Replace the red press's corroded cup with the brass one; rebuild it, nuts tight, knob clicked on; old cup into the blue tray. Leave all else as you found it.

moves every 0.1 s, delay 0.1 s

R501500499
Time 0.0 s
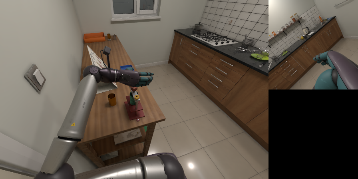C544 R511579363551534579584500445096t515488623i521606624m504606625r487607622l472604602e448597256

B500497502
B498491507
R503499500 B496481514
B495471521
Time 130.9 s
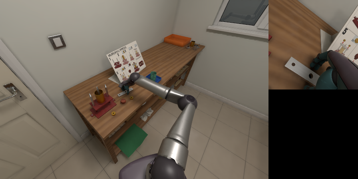C544 R483662411500600500441500581048t515515624i524578626m506577625r491540566l479539560e574617340

Ri500495500m500495500
Rt500505500i500494500m500495500
Ri500494500m500495500
Rt500505500i500494500m500495500
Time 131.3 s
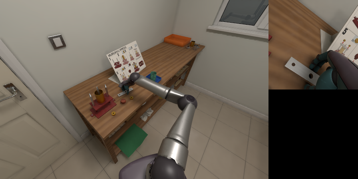C544 R483662411500600500441500581037t515518625i524569626m506569625r491540566l479539560e574617340

Rt500505500i500494500m500495500
Rt500506500i500494500m500495500
Rt500506500i500493500m500495500
Rt500507500i500493500m500495500
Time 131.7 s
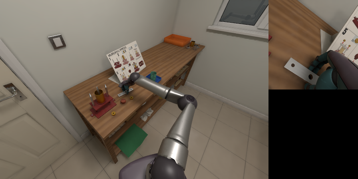C544 R483662411500600500441500581029t515520625i524564626m506564625r491540566l479539560e574617340

Rt500504499i500498499m500495500
Rt500507498i499496498m500498499
Rt501515497i499493498m500496498r500500498l500500498
Rt502523495i498489497m500493496r500500497
R501497499t502524494m500492496l501500497
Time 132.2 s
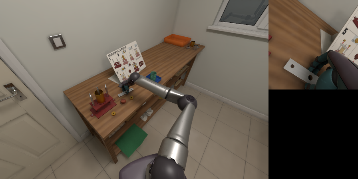C544 R483662411500600500441500581025t515522625i524562626m506562625r491540564l479539558e574617340

R501491499i498488496m499491496r500500497
R501483499t502523494r499500497l501501498
R500477499l500500498
R500479499r500500497l500500498e497492501
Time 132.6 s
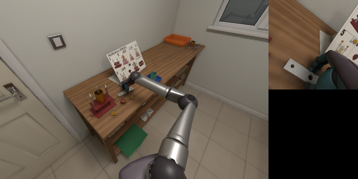C544 R483658411500600500441500581025t515523625i524562626m506562625r490540561l479540555e575614340

hold
R500494499r500501497l500501498
hold
hold
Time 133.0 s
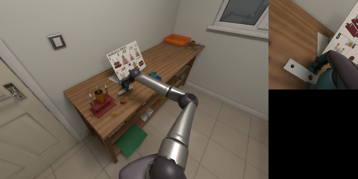C544 R483655411500600500441500580025t515523625i524562626m506562625r490541558l479540553e574613340

Rr500501498l500501498
R500497499
R501489497503500501500
R501477493507499503500r499502499
R503463485512498506500e522493485
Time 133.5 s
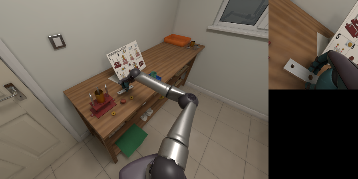C544 R483653411499600502441498580025t515523625i524562626m506562625r490542556l478541551e576612339

R504454476515497508500e529492479
R504449466517497509500e531493476
R502449459516496508500
R498451455512496506500
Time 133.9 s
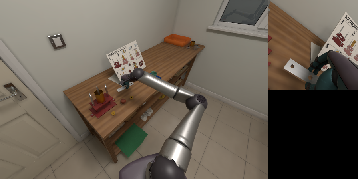C544 R484635402489597522439476576025t515523625i524562626m506562625r490543556l478542551e586608331

R493453454508496504500e514481483
R487455453504496502500e504478490
R481457454502496500500e497474495
R474459456e487469501
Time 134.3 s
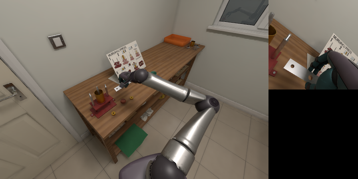C544 R481621389484595528437468571025t515523625i524562626m506562625r490543556l478542551e589601326

R466461459500497499500e478466506
R458465465496496497500e465465514
R451468472492496495500e452463519
R444473481487496492500e438465524
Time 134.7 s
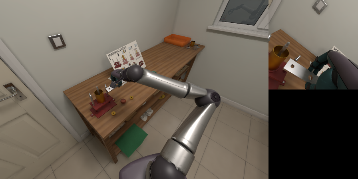C544 R469609376485595526434471569025t515523625i524562626m506562625r490543556l478542551e579589330

R439479488485496491500e428469525
R440489496483496491500e425480524
R446500502484497492500e430490521
R464510503489498494500e452499515
